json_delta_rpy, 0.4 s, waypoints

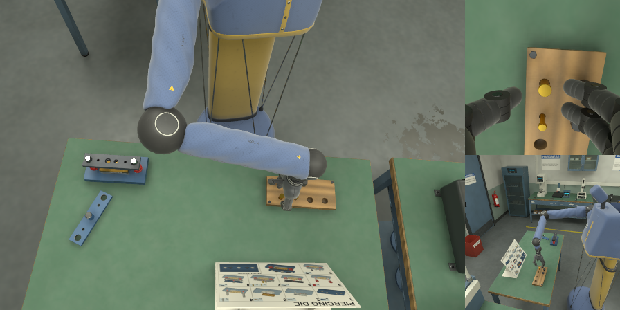R 676 21 88, 0 -1 -100, -98 20 0, 47, tips 0 -36 177, 15 34 179, -15 34 178. Base. Camera 1015 -320 1323, -39 13 -91, 15 99 7

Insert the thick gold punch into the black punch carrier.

{"arm": {"position": {"x": 0.0, "y": 0.0, "z": -20.0}, "rotation": {"roll": -0.1, "pitch": -0.1, "yaw": -0.1}, "grip": 0.20, "thumb": {"thumb_x": 0.0, "thumb_y": 8.2, "thumb_z": 0.0}, "index": {"index_x": 0.0, "index_y": -9.7, "index_z": 0.0}, "middle": {"middle_x": 0.0, "middle_y": -9.7, "middle_z": 0.0}}}
